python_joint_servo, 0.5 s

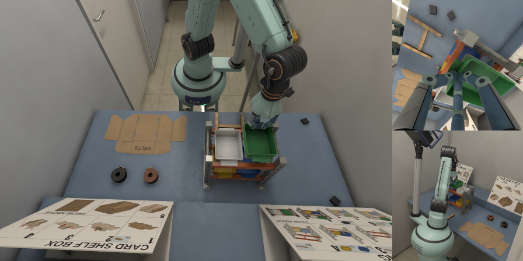R joints -32 8 104 -7 58 35, 376 226 290, 5 0 -100, 100 0 5, 0, tips 0 -8 145, 4 4 146, -6 5 144. Torso joints 249. Base. Camera 738 30 842, -52 -3 -86, -3 100 -2
arm.servo_j([-0.561, 0.139, 1.824, -0.125, 1.006, 0.614])
arm.gripper.move(0.000)
arm.move_thumb(0.000, -0.008, 0.145)
arm.move_index(0.004, 0.004, 0.146)
arm.move_middle(-0.006, 0.005, 0.144)
torso.move(0.249)
base.move(0.000, 0.000, 0.000)

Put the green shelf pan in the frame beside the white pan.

arm.servo_j([-0.559, 0.181, 1.872, -0.133, 0.916, 0.625])
arm.gripper.move(0.022)
arm.move_thumb(0.000, 0.013, 0.132)
arm.move_index(-0.022, -0.012, 0.122)
arm.move_middle(0.017, -0.010, 0.124)
